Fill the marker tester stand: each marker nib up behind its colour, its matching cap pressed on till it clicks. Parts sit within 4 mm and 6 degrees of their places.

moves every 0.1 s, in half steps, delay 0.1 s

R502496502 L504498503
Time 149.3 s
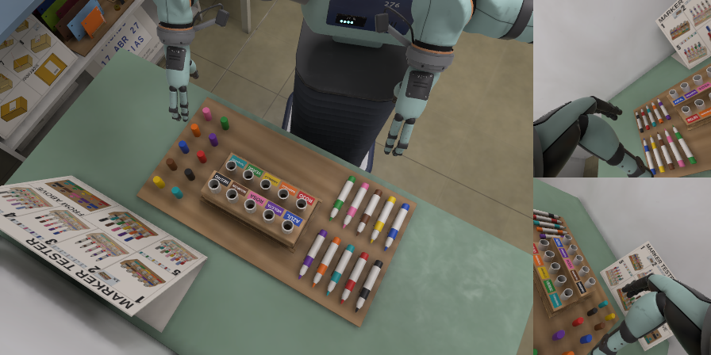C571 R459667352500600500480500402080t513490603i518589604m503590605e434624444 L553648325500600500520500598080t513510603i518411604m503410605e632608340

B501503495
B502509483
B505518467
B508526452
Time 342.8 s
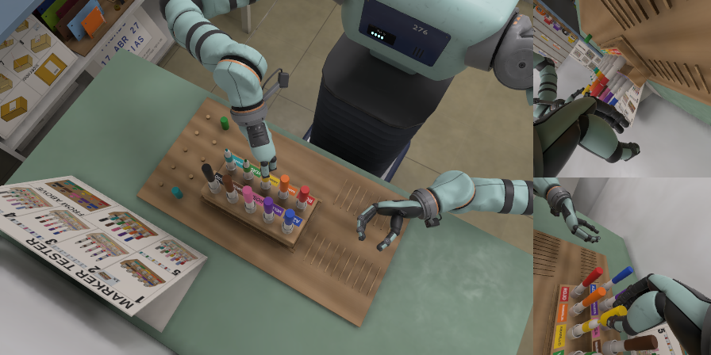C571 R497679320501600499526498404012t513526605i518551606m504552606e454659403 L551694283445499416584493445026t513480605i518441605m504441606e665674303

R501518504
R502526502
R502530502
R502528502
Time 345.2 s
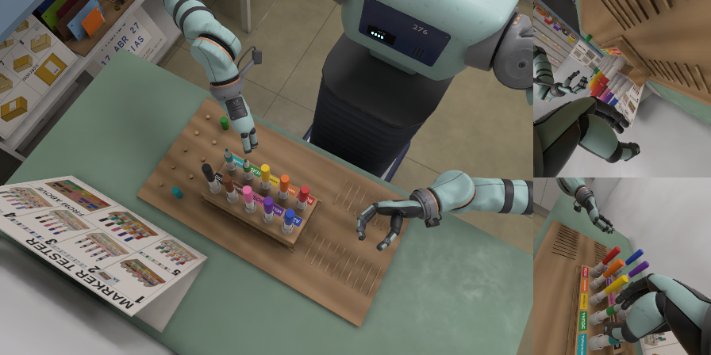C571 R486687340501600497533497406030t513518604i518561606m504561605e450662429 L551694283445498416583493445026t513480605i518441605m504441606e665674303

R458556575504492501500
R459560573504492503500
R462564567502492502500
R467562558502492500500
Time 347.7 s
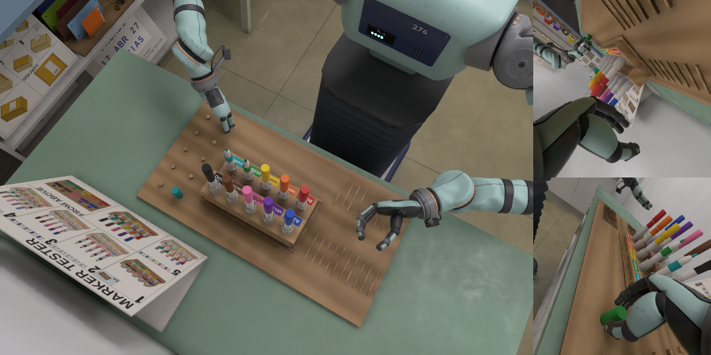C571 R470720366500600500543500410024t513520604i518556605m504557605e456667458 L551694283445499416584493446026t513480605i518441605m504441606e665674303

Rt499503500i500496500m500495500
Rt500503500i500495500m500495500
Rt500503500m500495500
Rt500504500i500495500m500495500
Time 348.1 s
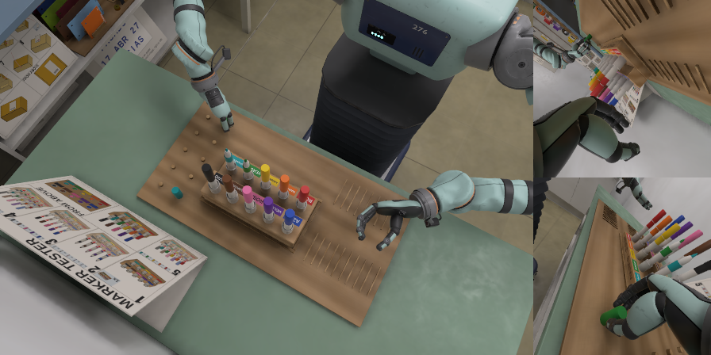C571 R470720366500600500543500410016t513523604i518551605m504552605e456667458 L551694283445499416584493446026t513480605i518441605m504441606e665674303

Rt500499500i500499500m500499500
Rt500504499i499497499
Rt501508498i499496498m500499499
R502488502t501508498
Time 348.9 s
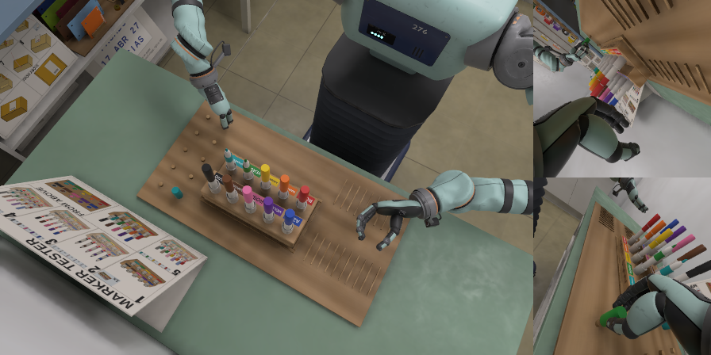C571 R471714365500600500542500409013t513524604i518550606m503550605e455664458 L551694283445498416584493446026t513480605i518441605m504441606e665674303

R516420462500508500500m500498499
R519422452500508500500
R522426445498508500500
R525430441498508500500
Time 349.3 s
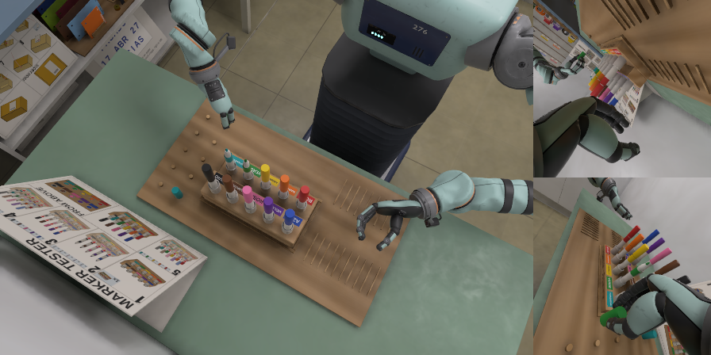C571 R474697356500600501537501407013t513524604i518550605m503550605e452659450 L551694283445499416584493446026t513480605i518441605m504441606e665674303

R528434437498508500500t500507498
R530440434498508500500i500496499
R533448430500508500500
R533458428500506500500
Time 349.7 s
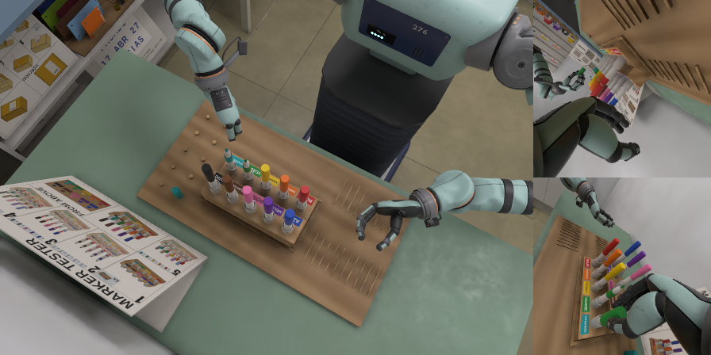C571 R480684341500600500531500405013t512524604i518550606m503550605e449658432 L551694283445499416584493446026t513480605i518441605m504441606e665674303

R532470432498506500500
R524482449498506500500
R515490468
R508496485498502500500
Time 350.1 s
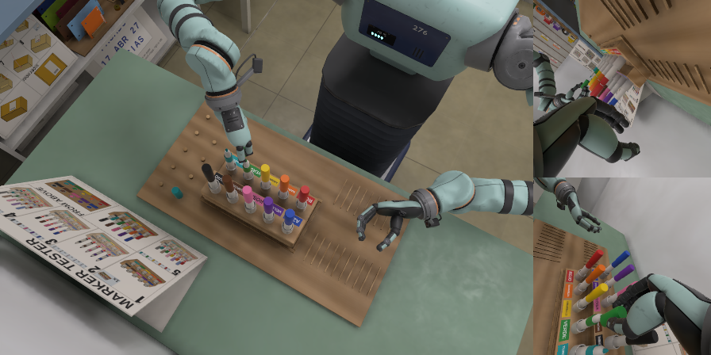C571 R486679328500600501527501404013t512524604i518550606m503550605e451657414 L551694283445499416584493446026t513480605i518441605m504441606e665674303

hold
hold
hold
R499502504494500497500
R499506504493500495500
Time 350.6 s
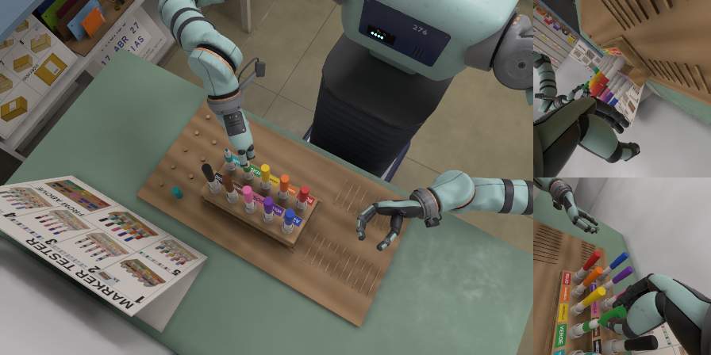C571 R487679326500600500527500404013t512524604i518550606m503550605e451657412 L551694283445499416584493446026t513480605i518441605m504441606e665674303

R499512504
R499518504498500498500
R502526502
R502532502
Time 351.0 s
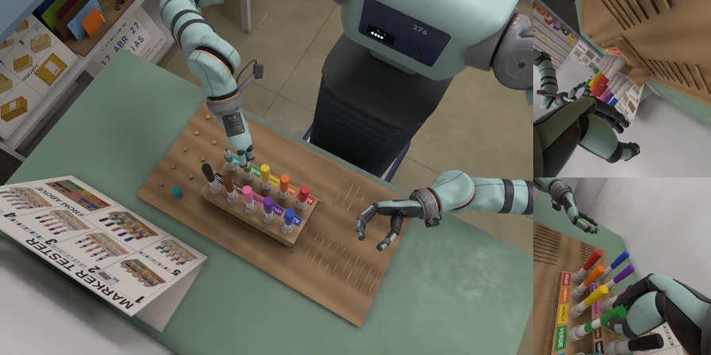C571 R487682327503600497527496404013t512524604i518550606m503550605e451660415 L551694283445499416584493446026t513480605i518441605m504441606e665674303

R502528502
R502520502e502522498
R502510502
hold
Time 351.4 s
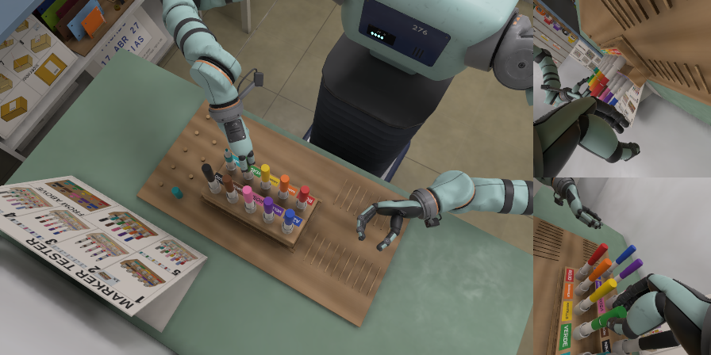C571 R487688327503600497527496404013t512524604i518550606m503550605e451665415 L551694283445499416584493445026t513480605i518441605m504441606e665674303

hold
hold
R502498502t500503499i500497499m500499499
R500500502t501500500i500499500m500499500
Rt500499500i500501500m500501500
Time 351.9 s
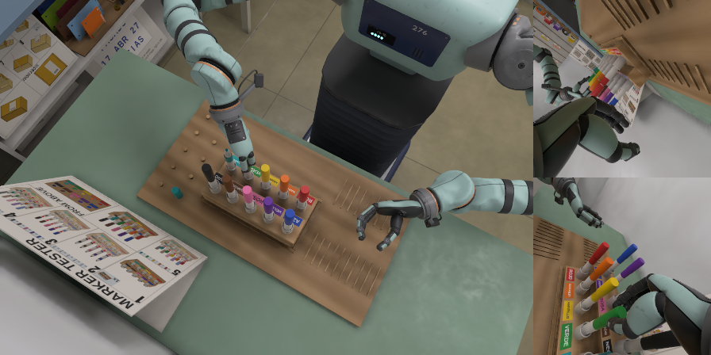C571 R487689327503600497527496404013t512524604i518550606m503551605e451665415 L551694283445498416584493445026t513480605i518441605m504441606e665674303

R502496502t500499500i500502500m500502500
R502490502t500498500i500503500m500503500
R500480502t500497500i500503500m500503500
R496460501t500494500i500509500m500508500
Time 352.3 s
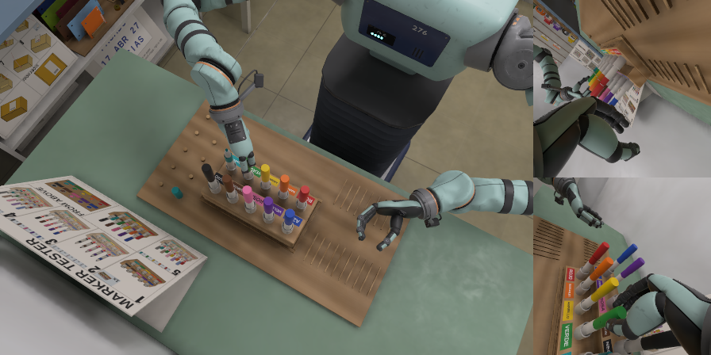C571 R487689327503600497527496404017t513522604i518552606m503552605e451665415 L551694283445499416584493446026t513480605i518441605m504441606e665674303

R492442501500502500500t500496500
R478432497502504502500t500498500i499506500
R458430494502506502500
R439444491500508500500
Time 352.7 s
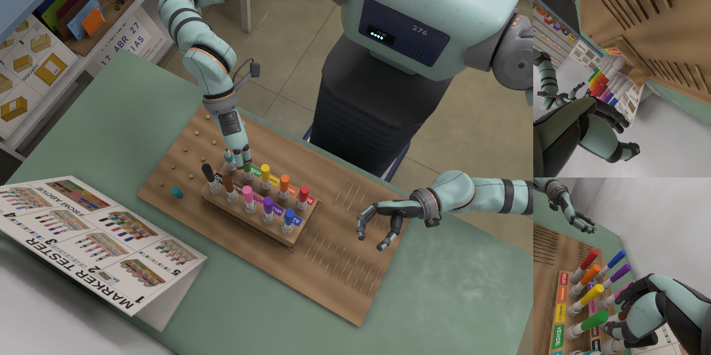C571 R484678326503600497525497403029t512518604i518560606m503560605e451658414 L551694283445498416584493446026t513480605i518441605m504441606e665674303

R423468488500508500500
R415494487500506502500
R415518487502506502500
R423542488502508502500
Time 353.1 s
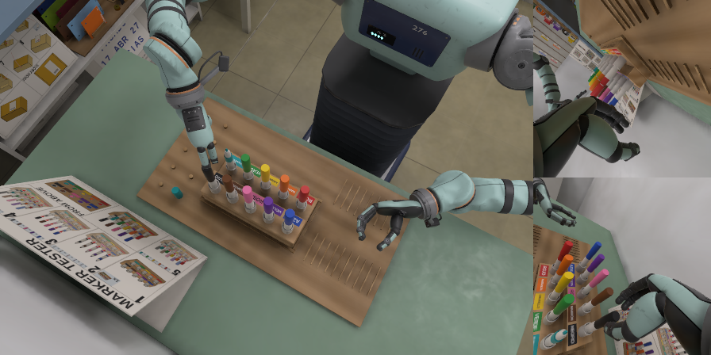C571 R468671323503600498520497402030t512518604i517561606m503560605e451655414 L551694283445499416584493446026t513480605i518441605m504441606e665674303

R433558490500508502500
R443570491499508504500
R451578493499508504500
R460584494502508502500
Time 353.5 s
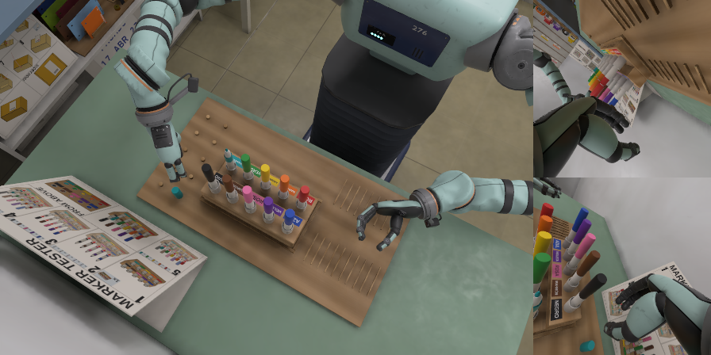C571 R452683320502600499515499401030t512518604i517561606m503560605e451661413 L551694283445499416584493445026t513480605i518441605m504441606e665674303

R468588497502508502500
R476588498500506502500
R482580499500506502500
R488560498500506502500
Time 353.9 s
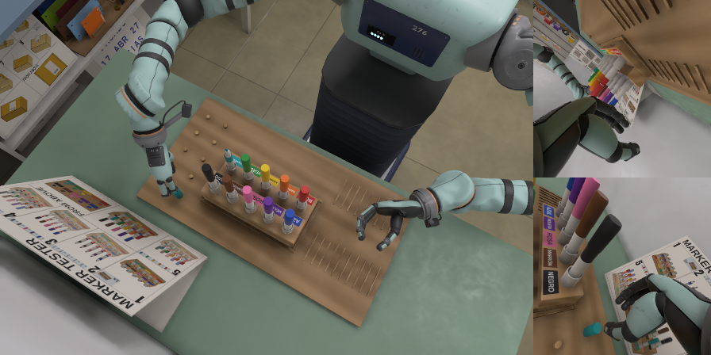C571 R445702319501600500510500400030t512518604i517561606m503560605e452670413 L551694283445499416584493445026t513480605i518441605m504441606e665674303

R494536499
R500516502
hold
hold
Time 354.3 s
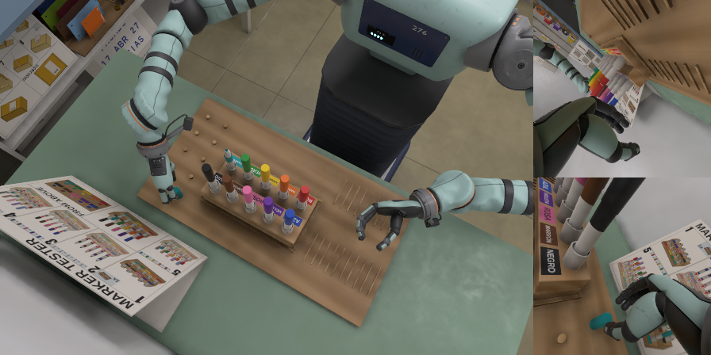C571 R443712319500600500507500400030t512518604i517561606m503560605e454675413 L551694283445499416584493445026t513480605i518441605m504441606e665674303

hold
R502508500
R502518500
R502526502
